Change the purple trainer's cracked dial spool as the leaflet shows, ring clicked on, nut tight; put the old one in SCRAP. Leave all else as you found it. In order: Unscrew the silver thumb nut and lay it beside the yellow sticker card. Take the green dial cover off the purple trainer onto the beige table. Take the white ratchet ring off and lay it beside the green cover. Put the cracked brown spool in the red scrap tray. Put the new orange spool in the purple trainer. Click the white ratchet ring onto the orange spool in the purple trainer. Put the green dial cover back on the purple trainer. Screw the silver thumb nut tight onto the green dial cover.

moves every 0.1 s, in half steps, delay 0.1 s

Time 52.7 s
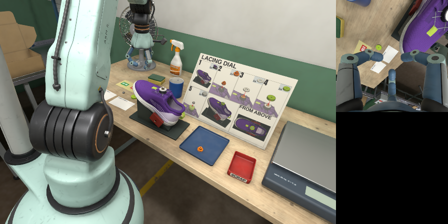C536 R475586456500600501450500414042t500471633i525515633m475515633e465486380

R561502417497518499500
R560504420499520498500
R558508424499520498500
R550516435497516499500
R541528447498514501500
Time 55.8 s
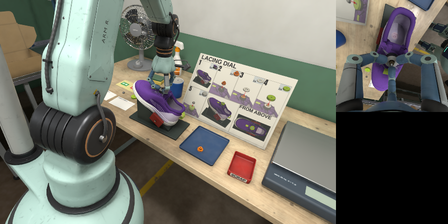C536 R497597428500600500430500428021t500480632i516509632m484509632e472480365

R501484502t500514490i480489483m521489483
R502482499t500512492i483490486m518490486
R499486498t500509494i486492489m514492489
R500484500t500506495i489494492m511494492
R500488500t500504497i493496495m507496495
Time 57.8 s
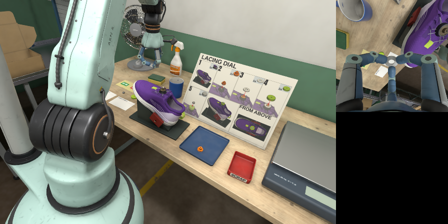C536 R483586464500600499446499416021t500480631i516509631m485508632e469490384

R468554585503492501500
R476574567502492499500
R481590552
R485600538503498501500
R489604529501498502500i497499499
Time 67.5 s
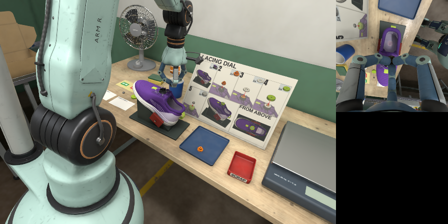C536 R508586419500600500418500442006t500488632i509505632m490506632e471476355

R560500448497536499500
R560502448497534499500
R561504449499534498500
R561510449499536498500
R562516447499536498500
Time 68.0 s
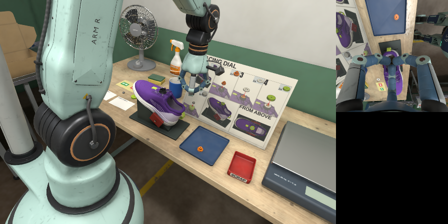C536 R525586405500600500404500472006t500488632i509505632m490506632e475475351

R562522447499534498500
R562530447499534498500
R561538449500534500500
R559546450500536500500
R559554450499536498500
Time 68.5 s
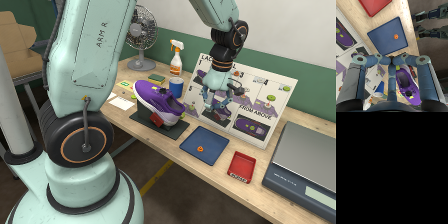C536 R542593390499600500400499505006t500488632i509505632m490506632e484478351

R561560449499534498500
R559560450499534498500
R559562450499534498500i488494491m512492490
R556560452499528498500
R551558455499522498500
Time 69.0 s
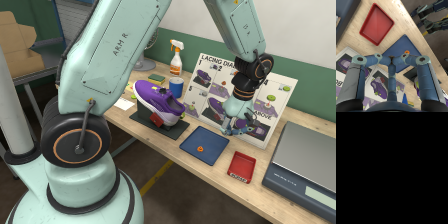C536 R558609377499600500407499538006t500488632i509505632m490506632e500486352

R542552465499514498500
R533546472499510498500
R522542483499506498500
R513536490t500505497i492496495m508494493
R504520495
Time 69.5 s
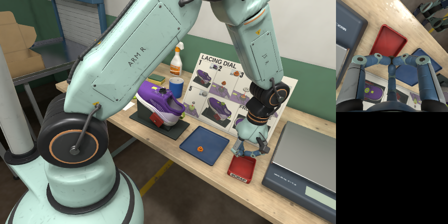C536 R569623368499600500413500550006t500488632i509505632m490505632e513495352

hold
R498500501502502499500
hold
R500500500500500500500
R500502500
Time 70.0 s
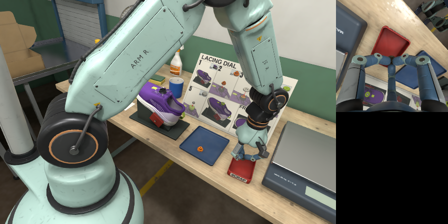C536 R570625367500600500414500551006t500488632i508505632m490505632e515496352

R504510503
R506522503
R506532503
R505538504
R501538502
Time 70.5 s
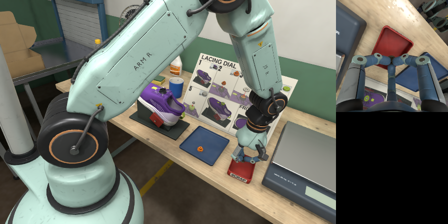C536 R571630368500600500414500550006t500488632i508506632m490505632e517499353

R498532501
R500524500
R500518500
Rt500506496i494495495m509496493
R500502500
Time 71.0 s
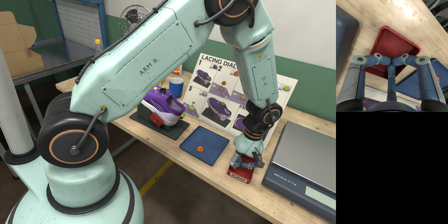C536 R571638368500600500414500550006t500488632i508506632m490505632e521504354

hold
hold
hold
Rt500504497i495496496m506496495
Rt500501499i498499499m502499499
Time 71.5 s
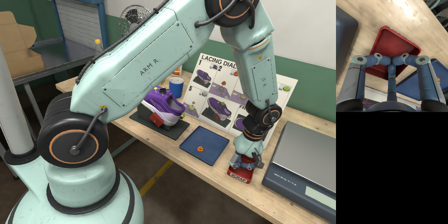C536 R571638368500600500414500550006t500488632i509505632m490505632e522504354

Rt500499500i501501500m499501500
Rt500497500i503502500m497502500
Rt500496500i504502500m496502500
hold
Rt500499500i503502500
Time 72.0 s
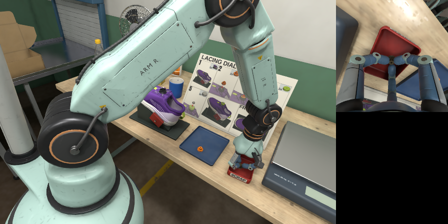C536 R571638368500600500414500550013t500484632i512507633m487507632e522504354

Ri502501500
R500496500
R500480500500498500500
R497464502500494500500
R480450509500484500500
R461448520500474500500
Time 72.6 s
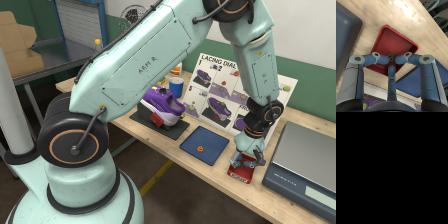C536 R571634368500600500413500548016t500484632i514508632m486508632e519501354

R446458530500468500500
R437476535498464501500
R434488537498464501500
R435496535501464502500
R435500535501464502500
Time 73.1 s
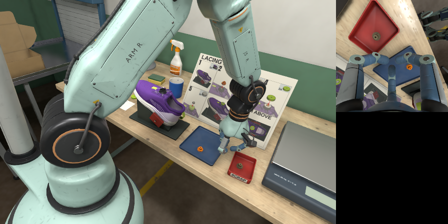C536 R556625376501600500402501521016t500484632i514508633m486508632e507492356

R438504533501466502500
R440508532501468502500
R446514530500474500500
R462522522500484500500
R477526513501492502500
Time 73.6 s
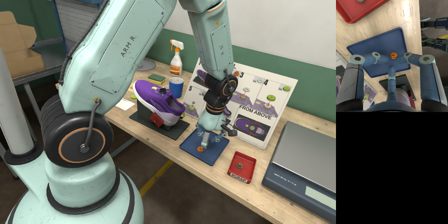C536 R540626385501600500400501490016t500484632i514508633m486508632e500489361

R490518503
R497506502
R500500500500500500500
hold
hold
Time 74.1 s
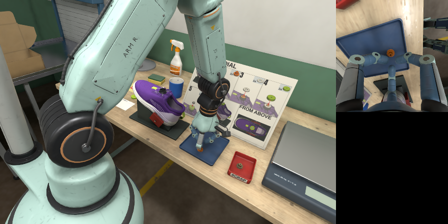C536 R536630386500600500401500487016t500484632i514508633m486508632e501491363

R501512502t500499500m499501500
R504524503
R505532504
R504530503
R501526502
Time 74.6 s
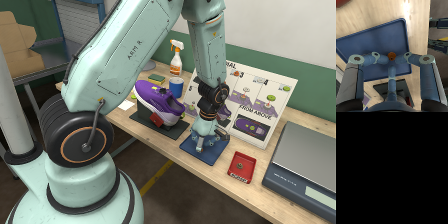C536 R537635387500600500401500487017t500483632i514508633m485508632e504494365

R500518500
hold
hold
hold
Rt500505500i496498500m504498500
hold
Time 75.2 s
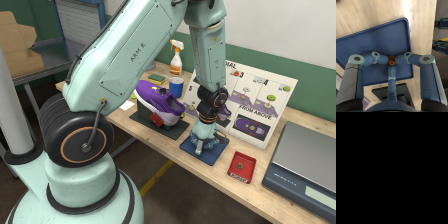C536 R537638387500600500401500487017t500483632i514508633m485508632e506496367

Rt500505500i496498500m504498500
Rt500504500i496498500m504497500
Rt500499500i499500500m501499500
Rt500502497i495497496m504497496
Rt500505496i491495493m508495493
Rt500508495i490494492m510495492
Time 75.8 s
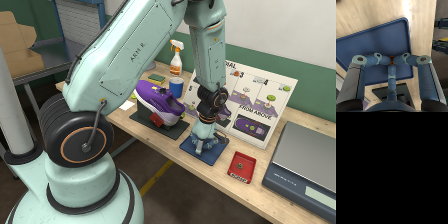C536 R537638387500600500401500487008t500488632i510506633m489506633e506496367

Rt500507496
hold
R500498500
R500492500
R500486500
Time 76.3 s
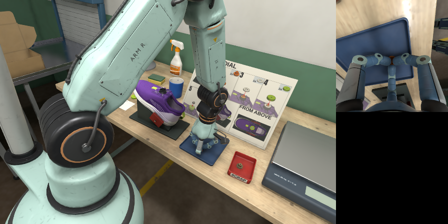C536 R537638387500600500401500487006t500489631i510505632m490506632e506496367

R500480500
R500482500
hold
hold
hold
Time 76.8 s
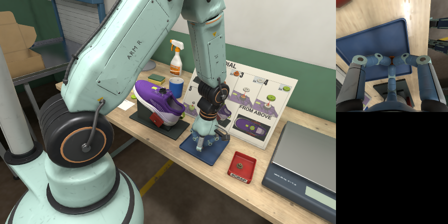C536 R537634387500600500401500487006t500489631i510505632m490506632e504494365

R500482500
R498460501
R496440500500498500500
R497424502500494500500
R496410505500494500500
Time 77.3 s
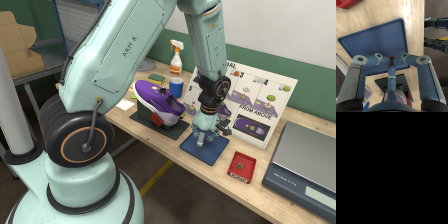C536 R537626387500600500401500486006t500489631i510505632m490506632e499489362

R493402508498494501500
R490396510498492501500
R486398515498488501500
R474406526500484500500
R460416543501480502500
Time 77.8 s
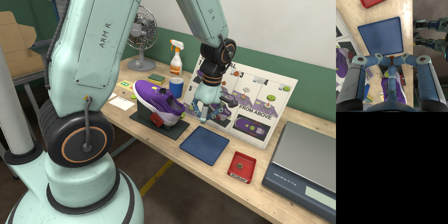C536 R535600389501600500402501479006t500489631i510505632m490506632e482478352

R447440557499474503500
R435460569498468501500
R431482573500466500500
R429494574501466502500
R431500573499468503500
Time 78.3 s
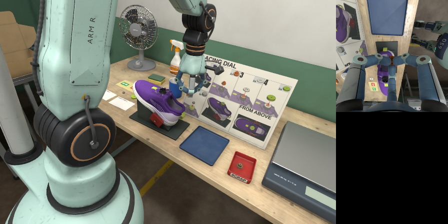C536 R519585405501600500411501454006t500489631i510505632m490506632e472474349

R433502572501470502500
R440506564501474502500
R447506557501478502500
R457512545501484502500
R467514535501488502500
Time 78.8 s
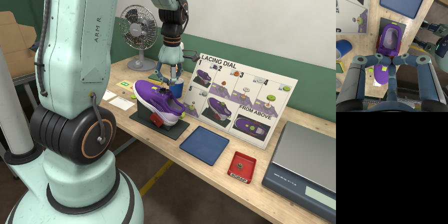C536 R502586423501600499426500433006t500489632i510505632m490506632e470476357

R481518520501492502500
R492520509
R497514504
R500506500503500501500
hold
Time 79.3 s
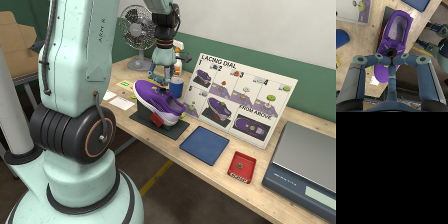C536 R497590428500600499430500428006t500489632i510505632m490506632e471478361

hold
hold
hold
R500506500
R500512500
R500512500
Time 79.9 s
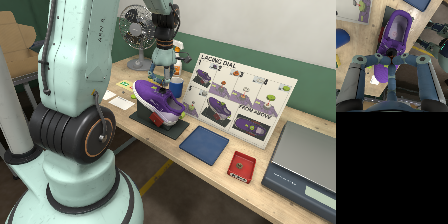C536 R497590428500600500430500428006t500489632i510505632m490506632e471478361

R500510500
R500510500
R500508500
R500506500
hold
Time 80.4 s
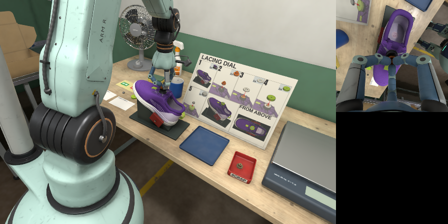C536 R497593428500600500430500428006t500489631i510505632m490506632e471478362

hold
R500500500
Rt500506496i490496492
R500502500
R500506500
R500510500
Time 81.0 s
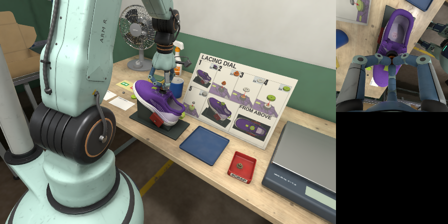C536 R497594428500600500430500428006t500489632i510505632m490506632e471479363

R500512500
R500512500
R500512500
R500510500
hold
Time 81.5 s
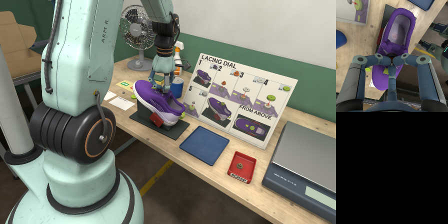C536 R497597428500600500430500428006t500489631i510505631m490506631e472479364

hold
Rt500503498i495498497m505497497
Rt500500501i499500500m501500500
Rt500498500i502501500m498501500
Rt500495500i504502500m496502500
Rt500488501i510506500m491505500
Rt500482502i516509501m485509501
Rt500482502i514508501m486508501
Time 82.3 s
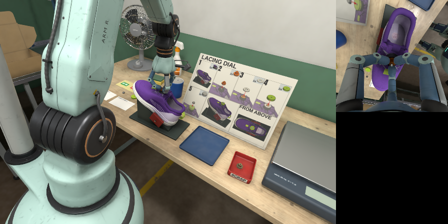C536 R497597428500600500430500428016t500484631i514507631m486508631e472479365

Rt500491500i506504501m491505501
Rt500500499m499500500
Rt500504499m502499500
Rt500503500
Ri499500500
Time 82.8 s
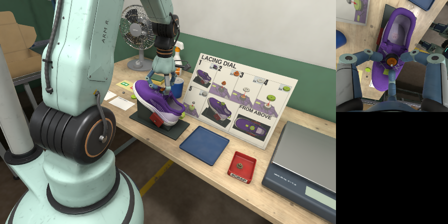C536 R497597428500600500430500428042t500470632i525514632m474515632e472480365

hold
hold
R500490500
R498472501
R493458516500496500500
R485452538500492500500
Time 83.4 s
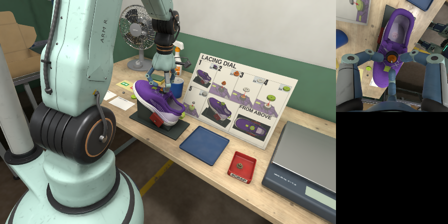C536 R497593428500600501430500428040t500472632i524514632m476514632e471479363

R476458564498488501500
R469474587498486501500
R463488597500484500500
R461496602500484500500
R461500602500486500500
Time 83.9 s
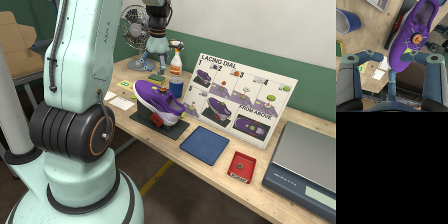C536 R489585449500600500440500420040t500472632i524514632m476514632e470482371

R462504600502488499500
R462512600503488501500
R463524597503488501500
R467546588503490501500
R472566573503492501500
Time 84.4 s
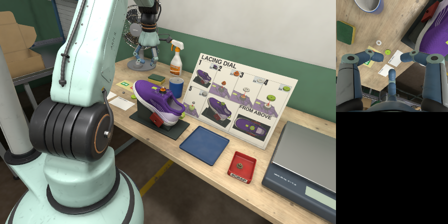C536 R478589475500600499450500413040t500472632i524514632m476514632e468497392

R478586558
R485596543502496499500
R490600531
R492594523503498501500
R494584517
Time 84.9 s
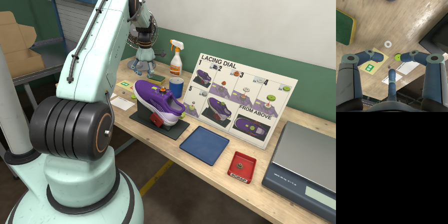C536 R473613488500600499454500411040t500472632i524514632m476514632e466515407

R496574514
R496560509500498500500
R497548504
R499532503
R500514500
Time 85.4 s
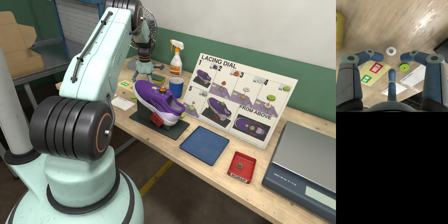C536 R472630491500600499455499411040t500472632i524514632m476514632e466527413

hold
hold
hold
R501514502
R502530503
